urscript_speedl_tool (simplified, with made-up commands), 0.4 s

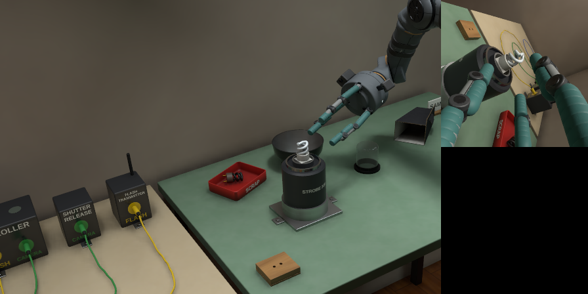R 184 555 1132, -71 19 -68, -1 -97 -26, 56. Camera 1538, -5 45 89, 99 10 0

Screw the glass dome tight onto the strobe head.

speedl(in_tool([0.026, -0.092, -0.129, 1.05, 0.41, -0.71]), a=5)
rq_move(104)
